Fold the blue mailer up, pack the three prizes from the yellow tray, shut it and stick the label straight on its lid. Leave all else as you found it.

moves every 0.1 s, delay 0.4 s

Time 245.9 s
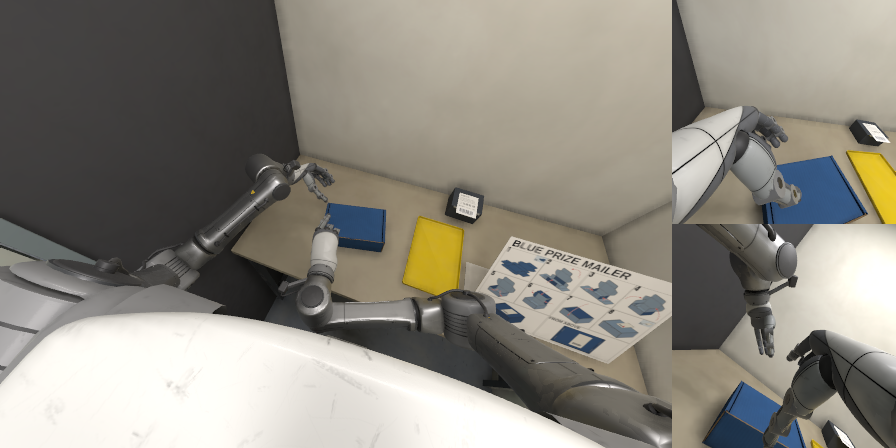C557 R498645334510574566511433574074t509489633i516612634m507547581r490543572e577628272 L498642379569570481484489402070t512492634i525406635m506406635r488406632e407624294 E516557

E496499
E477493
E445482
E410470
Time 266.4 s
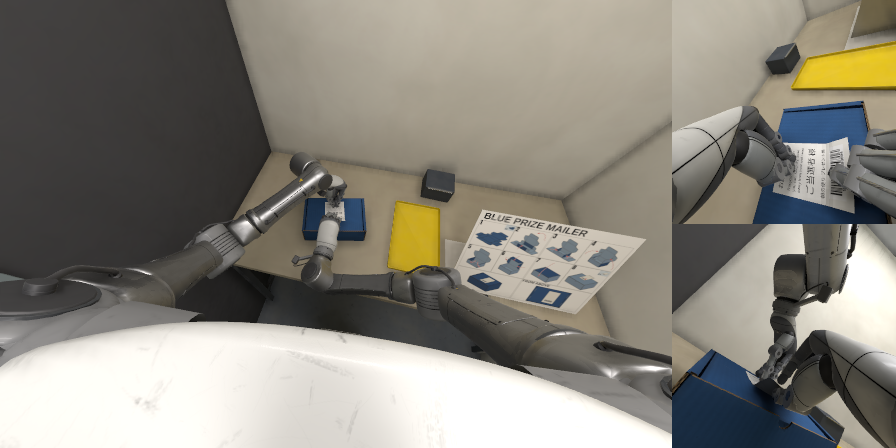C559 R501671360521561577516420558002t516536634i518560634m507548568r489546560e563627281 L505675381498599486418490444000t517459634i525448635m506449633r489445631e433622305 E508558

R499500495m500499505r500498508
R500499498t500498501m500500503r500499506
Ri500501500m500500502r500500504
hold
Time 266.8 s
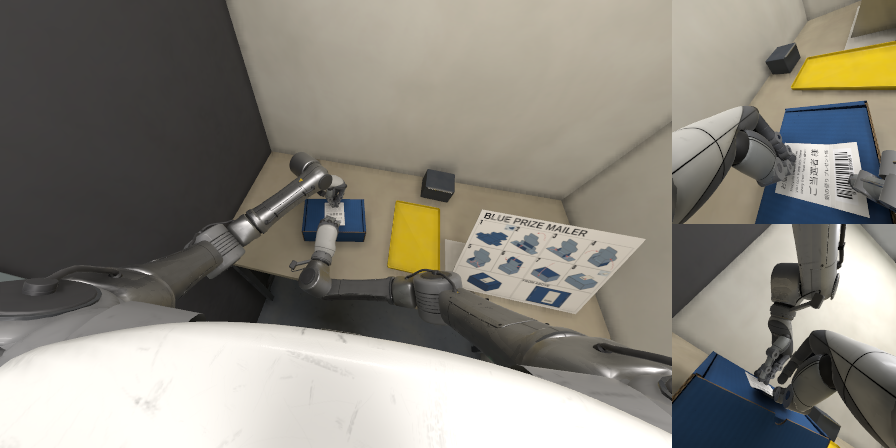C559 R500671355521561577516420558001t516537633i517563635m507547572r489544565e564629280 L505675382498599486418490444000t517459634i525448635m506449633r489445631e433622306 E508558

Rm500500502
Rm500500502
R501499497m500500502
R502497493m500500502e503499502
R508496491m500500502 Li501497500
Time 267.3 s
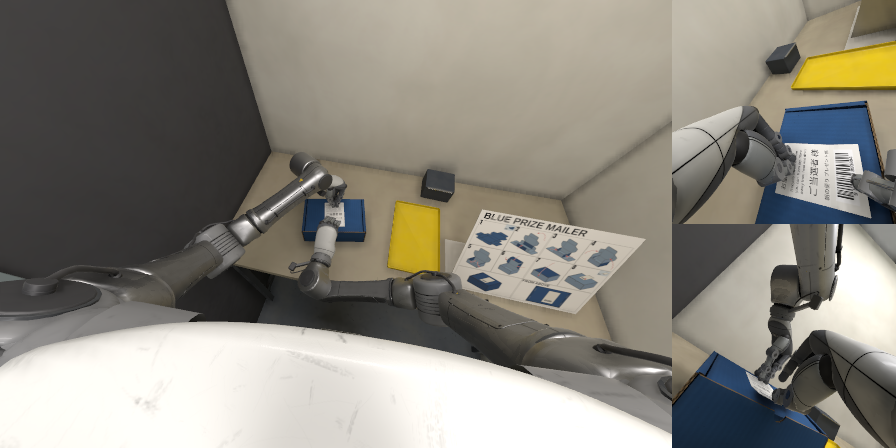C559 R500671355521560577516420558005t516536634i517566635m507547576r489543571e563629279 L505675382498599486418490444000t517459634i525448635m506449633r489445631e433622306 E508558

R517495493m500500502 Li501497500
R528496494 Li501497500
R536494493 Li501497500
R541493492e540495499 Li501497500
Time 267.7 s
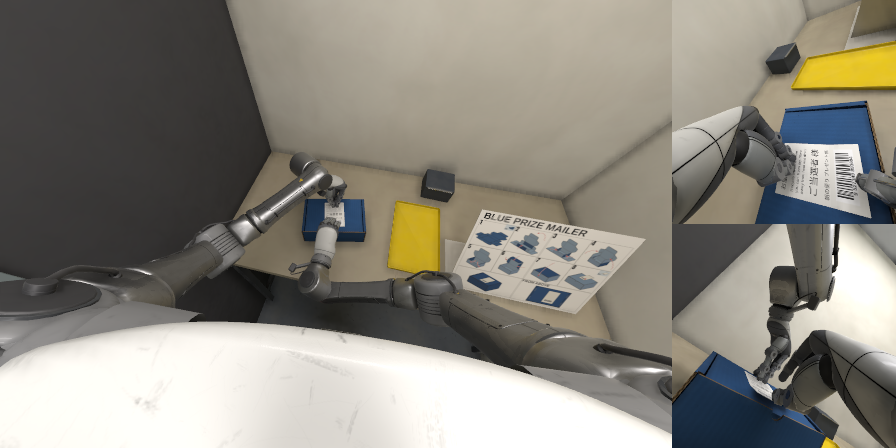C559 R501670353521560577516420558005t516536634i517566635m507547578r489543571e565629280 L505675382498599486418490444000t517459634i525448635m506449633r489445631e433622306 E508558

R542493491e541493499
R538494492e537493498
R533495493e531494496 Li500497500
R523496496
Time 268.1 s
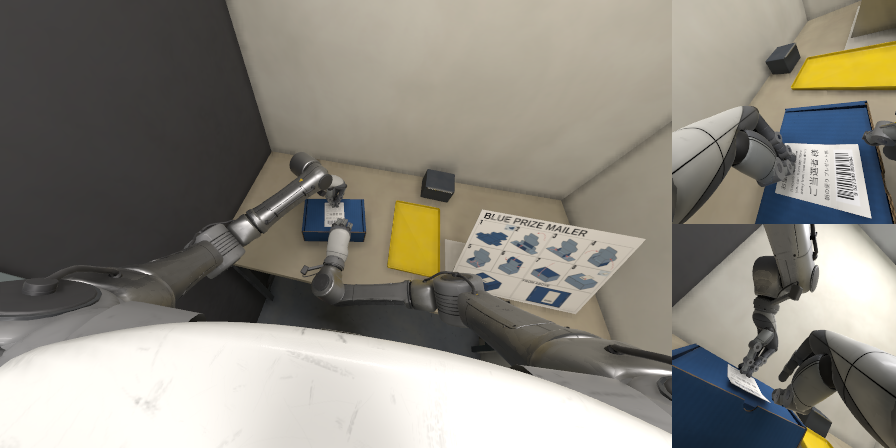C559 R514668350521561577516421559005t516536634i517566635m507547580r489543571e579628279 L505675382498599486418490444000t517459634i525448635m506449633r489445631e433622306 E508558

R511498498
R502499499
Li501498500
hold
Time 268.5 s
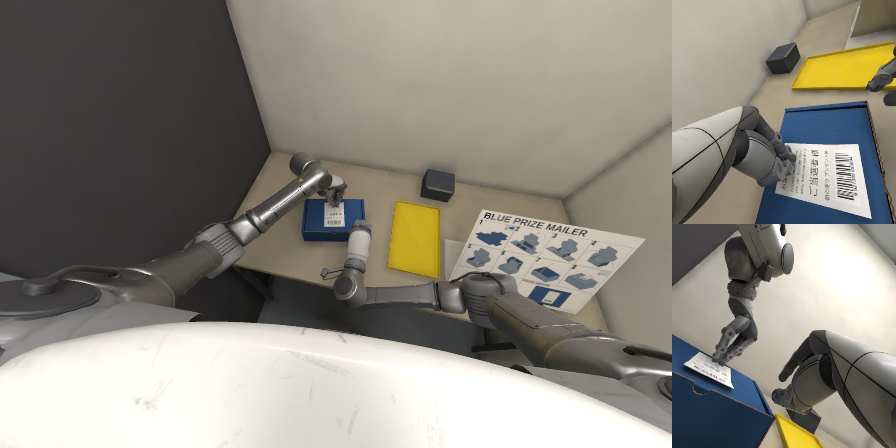C559 R527666348521561577516421559005t516536634i517566635m507547580r489543571e593625277 L505675382497599486418490444000t517459634i525448635m506449633r489445631e433622306 E508558

hold
Li501497500
hold
hold
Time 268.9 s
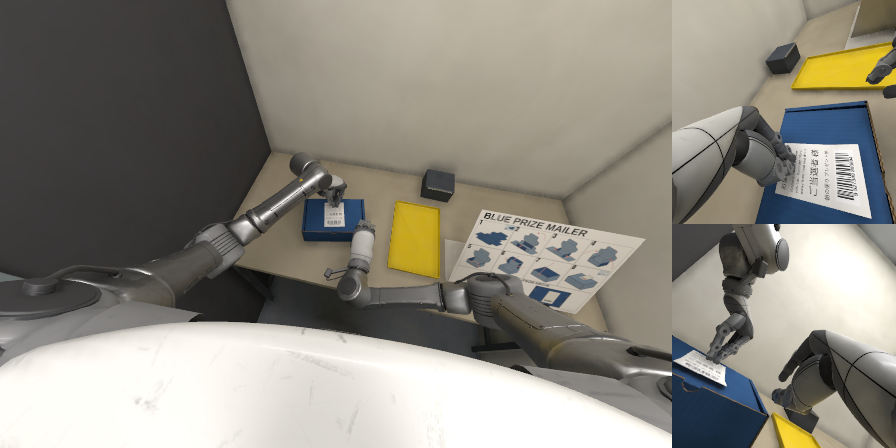C559 R528666347521560577516420558005t516536634i517566635m507547580r489543571e593625277 L505675382497599486418490444000t517459634i525448635m506449633r489445631e433622306 E508558

R499500499
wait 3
L499501496
L498501493
L498494492
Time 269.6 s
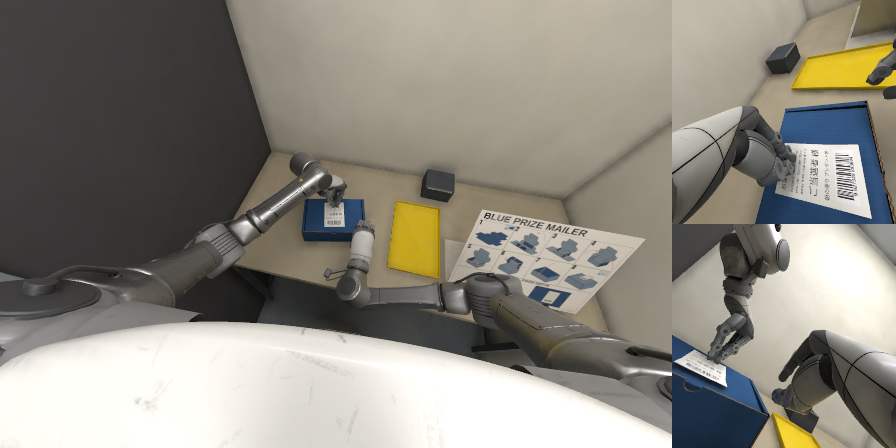C559 R528666347521560577516420558005t516536634i517566635m507547580r489543571e593626277 L505675382497599486418490444000t517459634i525448635m506449633r489445631e433622306 E508558

L499488492i500498500
L500487489i500498500
L500492483
L499497477
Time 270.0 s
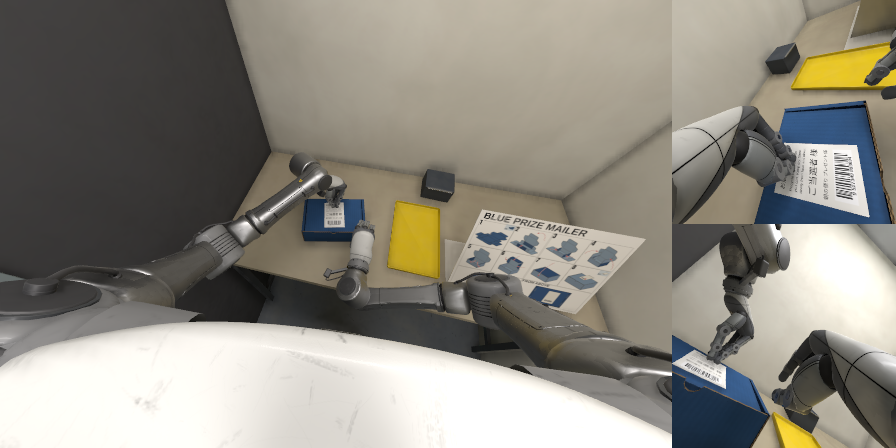C559 R528666347521561577516420558005t516536634i517566635m507547580r489543571e593626277 L504675380497599486418490444000t517459634i525448635m506448634r489445631e432622304 E508558

L499500476
L500504482
L500507489
L501510495
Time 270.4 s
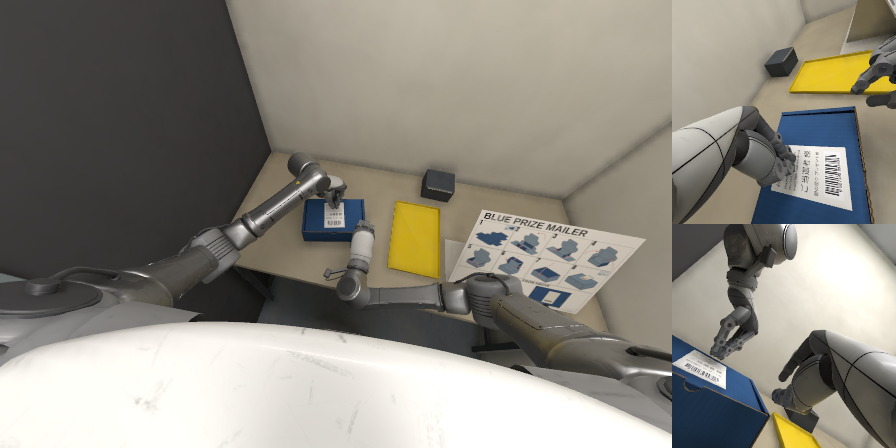C559 R528666347521560577516420558005t516536634i517566635m507547580r489543571e593625277 L504671375498599486418490444000t517459634i525448635m506447635r489445631e429624301 E508558

L500510498i501497500
L500506499
L499501499
L499494498
